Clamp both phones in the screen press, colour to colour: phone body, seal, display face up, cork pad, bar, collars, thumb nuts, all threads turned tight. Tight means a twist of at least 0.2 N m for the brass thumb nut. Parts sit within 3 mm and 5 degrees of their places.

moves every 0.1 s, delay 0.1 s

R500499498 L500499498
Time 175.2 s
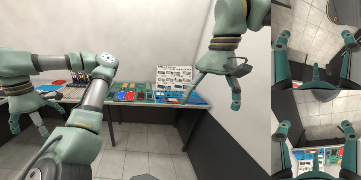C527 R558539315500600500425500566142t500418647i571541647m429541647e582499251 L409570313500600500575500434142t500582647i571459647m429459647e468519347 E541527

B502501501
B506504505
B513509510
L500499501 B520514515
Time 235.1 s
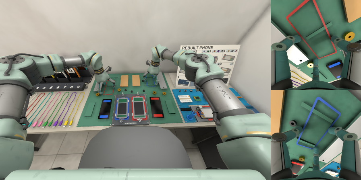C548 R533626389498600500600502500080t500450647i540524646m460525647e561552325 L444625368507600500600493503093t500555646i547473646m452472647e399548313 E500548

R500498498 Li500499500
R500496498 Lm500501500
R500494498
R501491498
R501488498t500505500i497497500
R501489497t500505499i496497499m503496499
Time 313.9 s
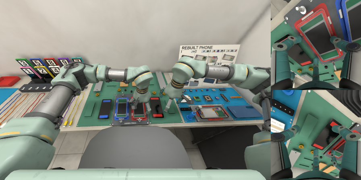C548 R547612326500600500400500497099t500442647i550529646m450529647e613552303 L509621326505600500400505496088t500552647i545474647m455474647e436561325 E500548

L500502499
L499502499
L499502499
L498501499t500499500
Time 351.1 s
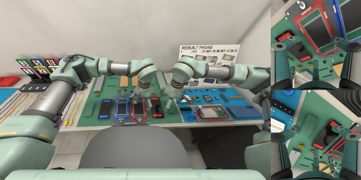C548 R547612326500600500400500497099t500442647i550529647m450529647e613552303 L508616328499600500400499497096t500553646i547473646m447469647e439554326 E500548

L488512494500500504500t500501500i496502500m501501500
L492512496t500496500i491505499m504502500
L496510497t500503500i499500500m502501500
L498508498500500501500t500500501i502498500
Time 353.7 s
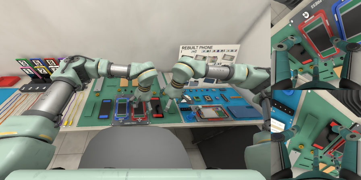C548 R547612326500600500400500497099t500442647i550529647m450529647e613552303 L509616324499600500400499496088t500552647i545474647m455474647e439554326 E500548

hold
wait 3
R491498499 L491498498t500502500i502499500m498499499
R481498498 L481498498
R465499498 L464496498
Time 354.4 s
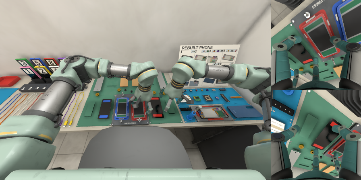C548 R547612326500600500400500497099t500442647i550529647m450529647e612552304 L508615323499600500400499497089t500553647i546474647m454474647e437554326 E500548

R453500497 L449495499
R452504497 L437495498500500499500
R459508497 L431494498
R474510498 L429494497
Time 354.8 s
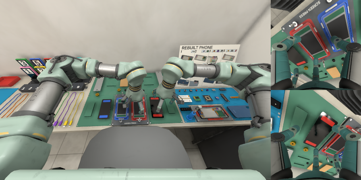C548 R533613325500600499400500496099t500442647i550529646m450529647e600554313 L492614323500600500400500496091t500554647i547473647m453473646e419554323 E500548

R487510498 L429494497
R496507499 L429496497
R500504499 L431498497
R500502499 L439502497
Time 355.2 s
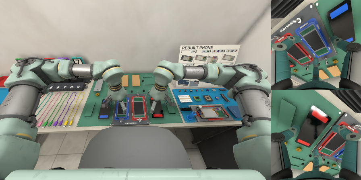C548 R529616325500600500400500497099t500442647i550529646m450529647e598556314 L470613322501600500400501497091t500554647i547473647m453473646e398552313 E500548

L451506498
L469509498
L484510499
L495508499
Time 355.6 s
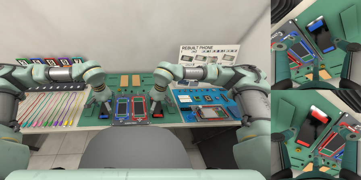C548 R529617325500600500400500497099t500442647i550529646m450529647e598557314 L455615322501600500400501497091t500554647i547473647m453473646e387553305 E500548

L500505499
hold
hold
L500499499
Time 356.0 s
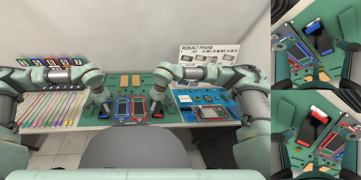C548 R529617325500600500400500497099t500442647i550529646m450529647e598557314 L454617322500600500400500496091t500554647i547473647m453473646e386554305 E500548

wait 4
L501499499
hold
L502499499
hold
hold
hold
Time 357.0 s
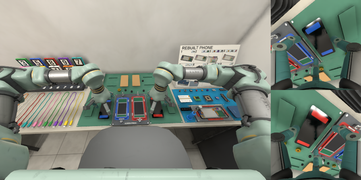C548 R529617325500600500400500497099t500442647i550529646m450529647e598557314 L455617322500600500400500496091t500554647i547473647m453473646e387554305 E500548

hold
R501504499500501500500 L499504498
R502509500500502500500 L499509497
R502516500501503500500 L499515497501499500500
R501518500 L500518498
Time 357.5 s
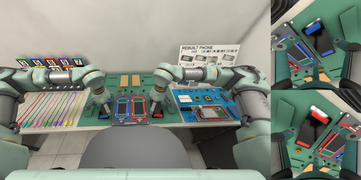C548 R529620325500600500400500498099t500442647i550529646m450529647e598559314 L455620322500600500400500496091t500554647i547473647m453473646e387556305 E500548

R500516499 L500516499
R500512499 L500512499500500500500
L500506499
hold
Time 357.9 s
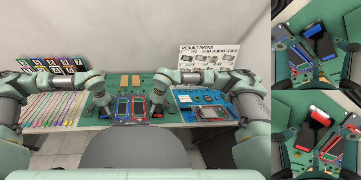C548 R529624325500600500400500499099t500442647i550529646m450529647e598562314 L454624322500600500400500496091t500554647i547473647m453473646e387559305 E500548

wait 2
Rt500506500i496498500m503498500
Rt500513500i489494500m510494500
Rm510494500
Rt500496500i490494500m510494500
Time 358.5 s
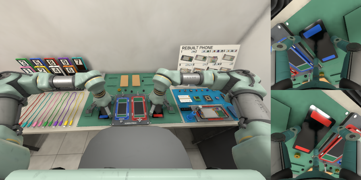C548 R529624325500600500400500499086t500450647i544526647m455526647e598562314 L454625322500600500400500496091t500554647i547473647m453473646e387559305 E500548

Rt500501500i495496500m505497500
Rt500506499i491494499m508495499
Rt500512499i489493498m510494498
Rt500511499
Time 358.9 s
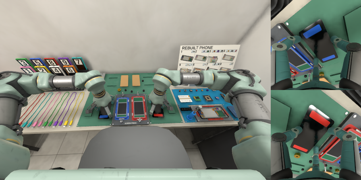C548 R529624325500600500400500499074t500451647i538523647m464522646e598562314 L455625322500600500400500496091t500554647i547473647m453473646e387559305 E500548

R500499499
R499493499
R497487499
R486480498499500500500
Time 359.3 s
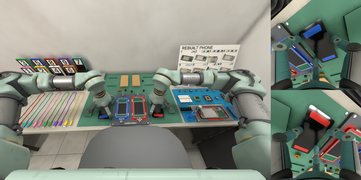C548 R529624325500600500400500499070t500451647i534523646m467522646e598561314 L454625322500600500400500496091t500554647i547473647m453473646e387559305 E500548

R472477497498499499500
R455478497497499499500
R444480496497498498500
R440484496496498498500
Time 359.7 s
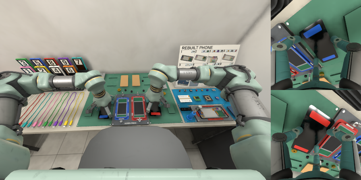C548 R520617325501600498400501499070t500451647i534523646m467522646e586558320 L454625322500600500400500496091t500554647i547473647m453473646e386559305 E500548

R443489496497498498500
R455497496497498499500
R470504497
R484508498
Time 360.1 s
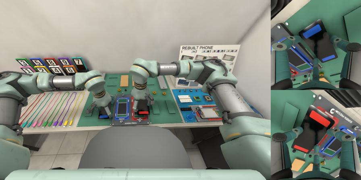C548 R503615324504600494400503496070t500451647i534523646m467522646e570557324 L455625322500600500400500496091t500554647i547473647m453473646e387559305 E500548

R494508499
R499506499
hold
hold
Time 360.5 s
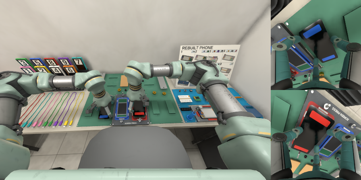C548 R500617324503600494400503496070t500451647i534523646m467522646e568559325 L455625322500600500400500496091t500554647i547473647m453473646e387559305 E500548

hold
R501499499
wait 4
R502499499
hold
hold
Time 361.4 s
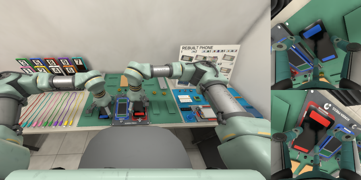C548 R500618324503600494400503496070t500451647i534523646m467522646e568559325 L455625322500600500400500496091t500554647i547473647m453473646e387559305 E500548

hold
hold
R500502498500499499500
R500506497500498498500
R500508497
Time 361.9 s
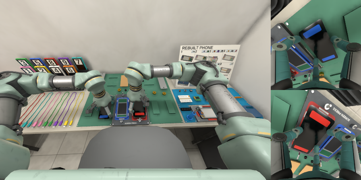C548 R500619323504600494400504495070t500451647i534523646m467522646e568559325 L455625322500600500400500496091t500554647i547473647m453473646e387559305 E500548

R501507497500498498500
R501504499
hold
R501500500
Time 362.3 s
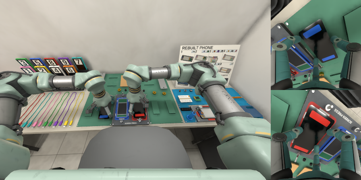C548 R500621323506600494400505493069t500451647i533523646m468522646e567560325 L455625322500600500400500496091t500554647i547473647m453473646e387559305 E500548

R501499500
R501499501
R501499501
R501500501501500500500
R501500499
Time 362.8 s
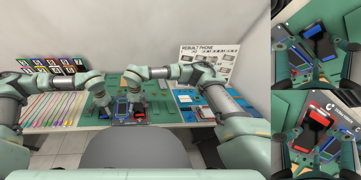C548 R500621324506600494400505493069t500451647i533523646m468522645e567560325 L455625322500600500400500496091t500554647i547473647m453473646e387559305 E500548

R501500499502500500500
hold
hold
hold
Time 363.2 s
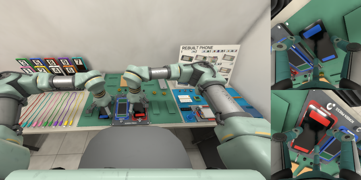C548 R500621324506600496400506493069t500451647i533523646m468522645e567560325 L455625322500600500400500496091t500554647i547473647m453473646e387559305 E500548

hold
Rt500507499i499496499m499497500
Rt500501500i507500500m492501501
Rt500497500i512503501m487504501
Ri513503501m486504501
Rt500497500i509503500m489504500
Ri503502500
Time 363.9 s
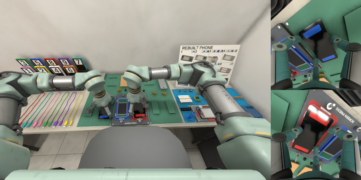C548 R500621324506600496400506493085t500449647i544525647m457525646e567560325 L455625322500600500400500496091t500554647i547473647m453473646e387559305 E500548

Rm496502500
R501500499500500501500m500500501
R501500499502502503500m502499500
R501500499505503506500
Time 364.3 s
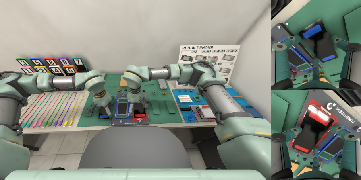C548 R500621324506600496400505493090t500448647i545527647m453527647e567560325 L455625322500600500400500496091t500554647i547473647m453473646e387559305 E500548

R500500499
R498500498m501500500
R497499499
R496499499
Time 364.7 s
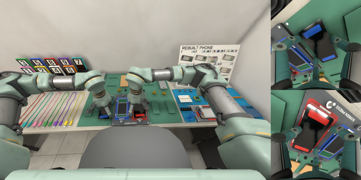C548 R500622324501600500400501496088t500448647i545527647m455526646e569562324 L455625322500600500400500496091t500554647i547473647m453473646e387559305 E500548

hold
hold
R501498499
R502496499
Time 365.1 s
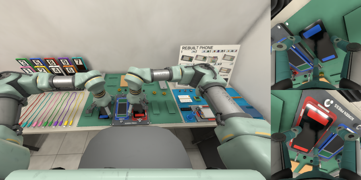C548 R499622324501600500400501496088t500448647i545527647m455526646e569562324 L455625322500600500400500496091t500554647i547473647m453473646e387559305 E500548

R502490499
R502484499
R501481499
R501482498
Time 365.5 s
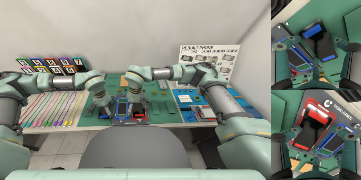C548 R499618324501600500400501496088t500448647i545527647m455526646e569559324 L455625322500600500400500496091t500554647i547473647m453473646e387559305 E500548

R501487499
R501491499
R501495499
hold
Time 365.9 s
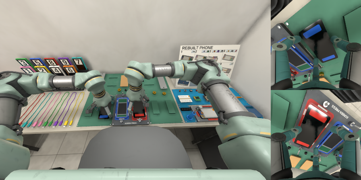C548 R499615324501600500400501496088t500448647i545527647m455526646e569557325 L455625322500600500400500496091t500554647i547473647m453473646e387559305 E500548

hold
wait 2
R501498502500500498500
R501496506501500495500
R501496508501500493500
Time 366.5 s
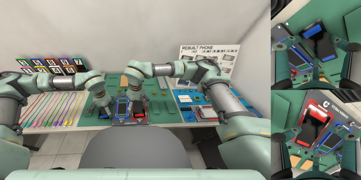C548 R500614325502600500400502496088t500448647i545527647m455526646e568556325 L455625322500600500400500496091t500554647i547473647m453473646e387559305 E500548

R501497507501500493500
R501504504
R501512502
R501516500
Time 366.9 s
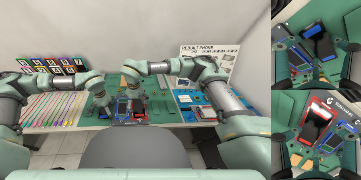C548 R500615327509600501400509496088t500448647i545527647m455526646e565554325 L455625322500600500400500496091t500554647i547473647m453473646e387559305 E500548

R501517499
R501513499
R500509499
R500504499
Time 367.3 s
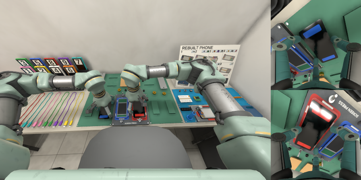C548 R500620327509600501400509496088t500448647i545527647m455526646e565557325 L455625322500600500400500496091t500554647i547473647m453473646e387559305 E500548

R501502499
hold
hold
hold
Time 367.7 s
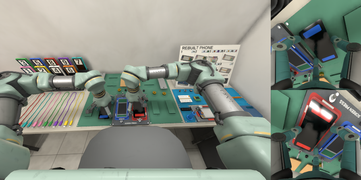C548 R500621327509600501400509496088t500448647i545527647m455526646e565558325 L455625322500600500400500496091t500554647i547473647m453473646e387559305 E500548

R502499499
R503499499
hold
R503499499
R503499499i500499500
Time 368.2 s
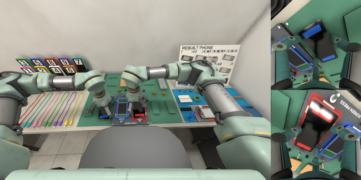C548 R500621327509600501400509496088t500448647i545527647m455526646e565558325 L455625322500600500400500496091t500554647i547473647m453473646e387559305 E500548

hold
hold
R500498498
R500496498500500501500
R500490498500500504500i499498500
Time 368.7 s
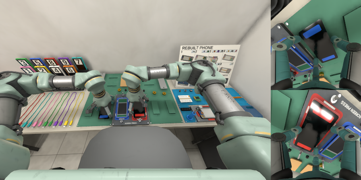C548 R501621327508600501400508496089t500448647i545527647m455526646e566558325 L455625322500600500400500496091t500554647i547473647m453473646e387559305 E500548

R501483499500500507500i499499500
R501481499500500508500
R501482500500500506500
R501487499
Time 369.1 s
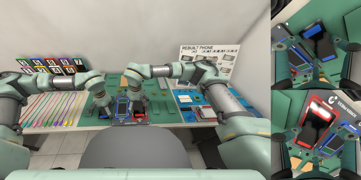C548 R500617327502600501400502496088t500448647i545526647m455526646e570557324 L455625322500600500400500496091t500554647i547473647m453473646e387559305 E500548

R501491499
R501495499
hold
hold
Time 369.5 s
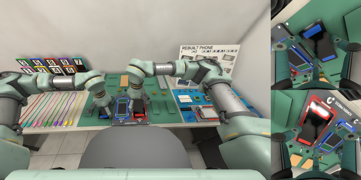C548 R500614327500600501400500496088t500448647i545526647m455526646e570556324 L455625322500600500400500496091t500554647i547473647m453473646e387559305 E500548

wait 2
R508500497500500499500
R515502495500500498500
R525505492500500496500
R529508490500500494500
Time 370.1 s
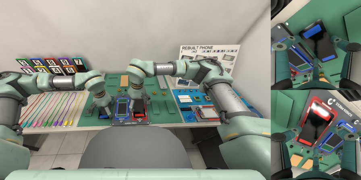C548 R503615326501600500400502496088t500448647i545526647m455526646e573556324 L455625322500600500400500496091t500554647i547473647m453473646e387559305 E500548

R523511492500500494500
R514514494500500495500
R506513497
R502510498
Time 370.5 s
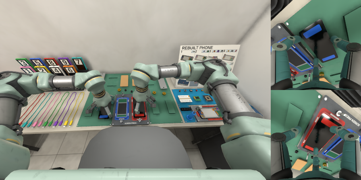C548 R509619324507600500400507496088t500448647i545526647m455526646e575557323 L454625322500600500400500496091t500554647i547473647m453473646e387559305 E500548

R501507499
R500505499
hold
hold
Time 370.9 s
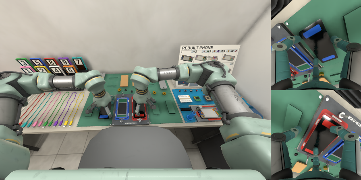C548 R510621324508600501400508496088t500448647i545526647m455526646e575558323 L455625322500600500400500496091t500554647i547473647m453473646e387559305 E500548

R501502499i500501500
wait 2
Ri500501500
hold
R501501498m500501501
R501500497
R501500496
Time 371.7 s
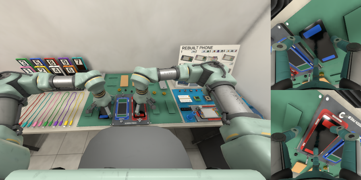C548 R510621324507600501400507496088t500448647i545526646m455526646e575558323 L455625322500600500400500496091t500554647i547473647m453473646e387559305 E500548

R501500495
R501501495
R501501494
Rm502500500
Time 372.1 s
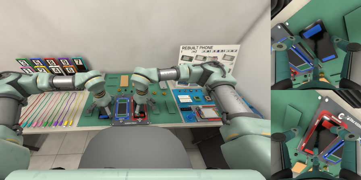C548 R510621323508600501400508496089t500448647i545526646m453526647e575558323 L455625322500600500400500496091t500554647i547473647m453473646e387559305 E500548

R501501496m503500500
hold
Ri501499501
R501499499
R501497501500499501500
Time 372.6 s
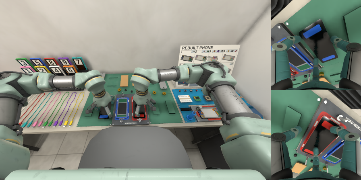C548 R510621322508600501400508496088t500448647i544526647m455526647e575559323 L455625322500600500400500496091t500554647i547473647m453473646e387559305 E500548

R501492504500499503500i502500500m501499500
R501487505500500506500m500499500
R501482504500500507500i501500500
R501482501500500506500i499500500
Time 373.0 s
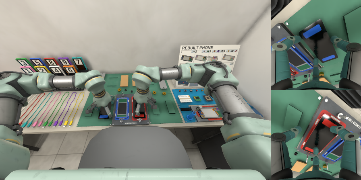C548 R510618324503600500400503496088t500448647i546526647m455526647e578558322 L455625322500600500400500496091t500554647i547473647m453473646e387559305 E500548

R501485500500500504500i499500500
R501490499
R501494499
hold
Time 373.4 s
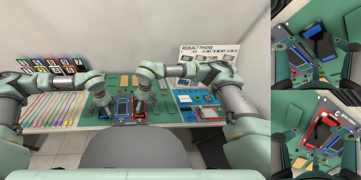C548 R510615324500600500400500496088t500448647i545526647m455526647e580557322 L454625322500600500400500496091t500554647i547473647m453473646e387559305 E500548

hold
R500498499
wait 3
Rt500496500i504502500m496503500 Lt500496500i496502500m504502500
Rt500493500i506503500m494504500 Lt500488500i490506500m511506500
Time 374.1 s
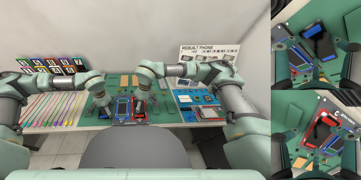C548 R510614324500600500400500496089t500447647i546526647m455526647e580557322 L455625322500600500400500496090t500553647i546473647m454473646e387559305 E500548

Lt500488500i490506500
Ri503502500 Lt500497500i494504500m506503500
R501499499 Lt500496499i495503499m505504499
Lt500492498i490506498m509506498
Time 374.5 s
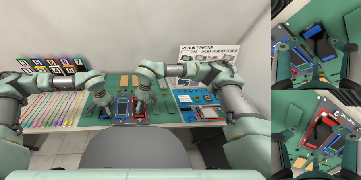C548 R510614324500600500400500496101t500441647i551529647m450529647e580557322 L455624322500600500400500496074t500546646i539477647m462477646e387559305 E500548

R500499500m499500500 L500499499t500490499i489507498m510507498
R499499506 L501494499t500490499i489508498m510507498
R497498516 L504487499
R493497532 L514481500500500500500i493507498
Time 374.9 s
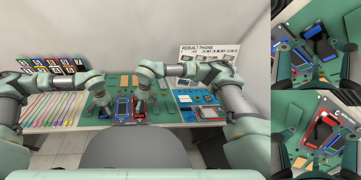C548 R509614326500600500400500496101t500441647i551529647m449529647e579556322 L455623322500600500400500496064t500545647i532479646m469479646e387558305 E500548

R490496546 L527477501498500501500
R488496558e487495503 L542477501497500501500e541486529
R487496564e472489507 L553479502496500502500
R486495567 L558484502496500502500
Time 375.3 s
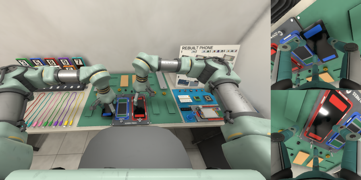C548 R506613342499600499400499496101t500441647i551529647m449529647e574554324 L465617323499600498400499496064t500545647i531479646m469479646e397554312 E500548

R486495568 L555490501
R485495568 L542498500498500501500
R485495566 L528504499
R486497560 L514507499
